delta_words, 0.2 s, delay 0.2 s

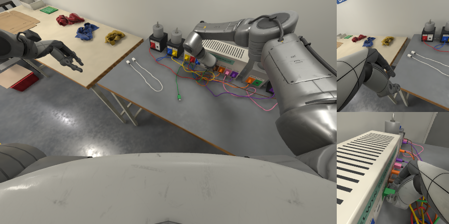R 273 523 620, 25 88 40, 84 0 -54, 5, tips 16 35 134, 18 62 135, 7 49 67, -11 47 60. L -388 340 408, 33 94 9, 26 0 -97, 11, tips 15 -31 135, 17 -70 136, 7 -47 81, -11 -43 72. Base. Head 0 62. Camera 1390, 0 88 47, 100 0 0

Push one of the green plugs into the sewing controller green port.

R right 2 tipaway 0 open 3t499498500i499503500m500499501r500500500 L right 0 open 1t499500500i499500500m500500499r500500500 B500500500
